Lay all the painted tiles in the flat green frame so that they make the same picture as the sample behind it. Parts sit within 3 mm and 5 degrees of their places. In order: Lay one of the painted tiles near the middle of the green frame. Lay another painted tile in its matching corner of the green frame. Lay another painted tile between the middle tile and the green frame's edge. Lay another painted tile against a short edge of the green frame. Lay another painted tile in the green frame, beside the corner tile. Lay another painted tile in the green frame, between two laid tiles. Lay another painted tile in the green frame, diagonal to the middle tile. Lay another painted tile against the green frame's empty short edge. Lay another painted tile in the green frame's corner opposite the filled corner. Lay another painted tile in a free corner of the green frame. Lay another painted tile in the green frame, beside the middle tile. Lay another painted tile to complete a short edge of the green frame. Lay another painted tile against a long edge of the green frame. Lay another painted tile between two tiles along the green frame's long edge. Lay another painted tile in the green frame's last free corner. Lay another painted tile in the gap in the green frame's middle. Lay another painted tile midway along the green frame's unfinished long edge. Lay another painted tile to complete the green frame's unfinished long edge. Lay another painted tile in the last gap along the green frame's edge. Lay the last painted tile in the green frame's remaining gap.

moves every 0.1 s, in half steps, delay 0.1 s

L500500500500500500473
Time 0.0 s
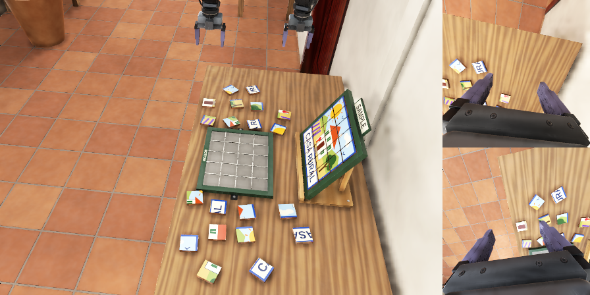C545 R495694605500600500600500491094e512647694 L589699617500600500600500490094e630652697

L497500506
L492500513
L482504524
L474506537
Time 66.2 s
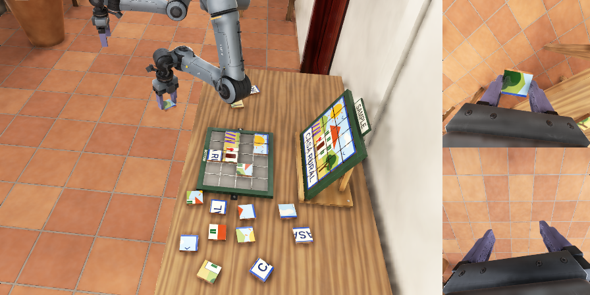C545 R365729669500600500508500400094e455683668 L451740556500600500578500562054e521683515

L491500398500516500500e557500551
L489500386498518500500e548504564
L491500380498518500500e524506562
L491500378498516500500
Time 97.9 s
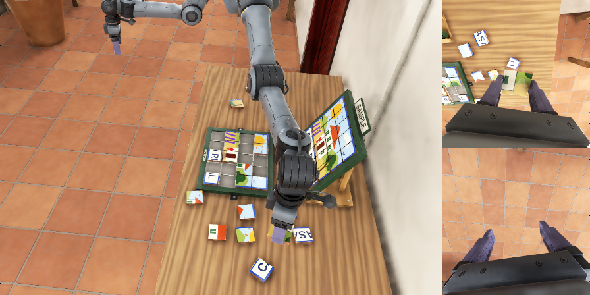C545 R387730649500600500520500402094e479684658 L556691376500600500467500406054e550644466

B469508519
B484504510
hold
hold
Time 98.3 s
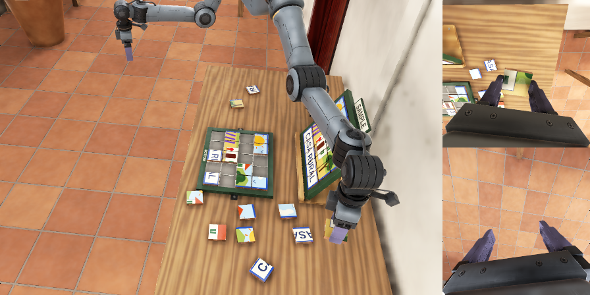C545 R398730641500600500525500403094e486684655 L580691377500600500472500404054e565644467

hold
hold
hold
hold
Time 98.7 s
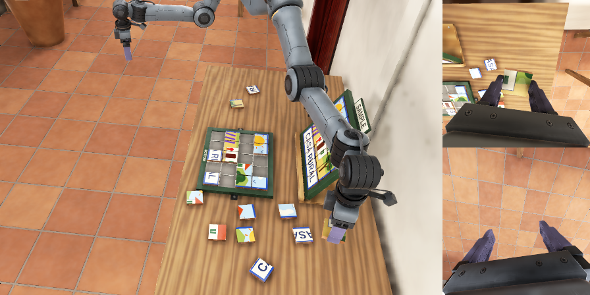C545 R397730642500600500525500403094e486684655 L578691378500600500471500404054e564644467

hold
L493522512
L484546525500498500500
L470560548
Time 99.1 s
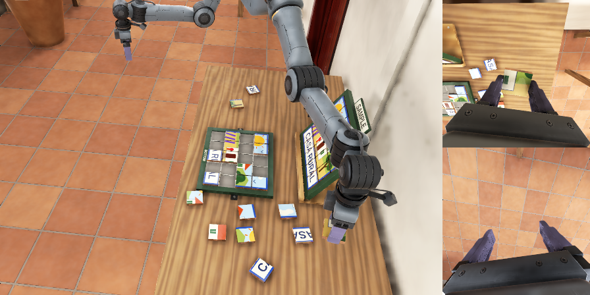C545 R397730641500600500525500403094e486684655 L577694379500600500472500404054e563649469

L461558565500496500500
L452558579
L445556588502496500500
L443554592502494500500
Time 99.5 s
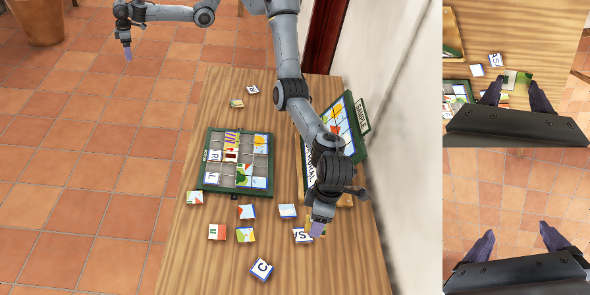C545 R397730641500600500525500403094e486684655 L568707394500600499474499403054e556670486

L443554590500494500500
L443552590500496500500
L443548590502496500500
L443546590502494500500
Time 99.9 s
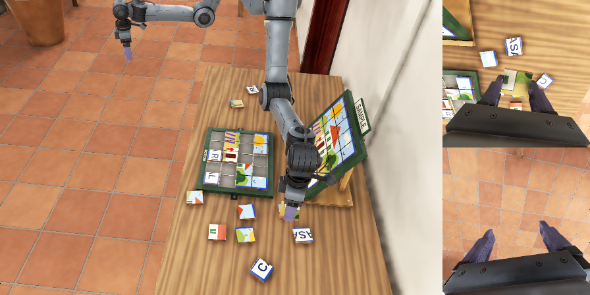C545 R397730642500600500525500403094e486684655 L555719415501600499478499402054e549684506

L443546590502494502500
L445544590502496502500
L445540590500496500500
L443536590500496500500
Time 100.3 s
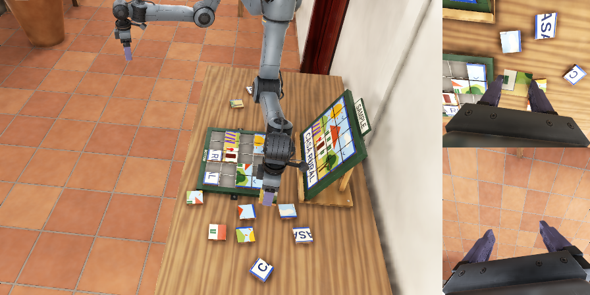C545 R397730642500600500525500403094e486684655 L542729435500600500482500402054e547690527

L443536590502496500500
L443532590502494500500
L445528590500494500500
L445520590500496502500
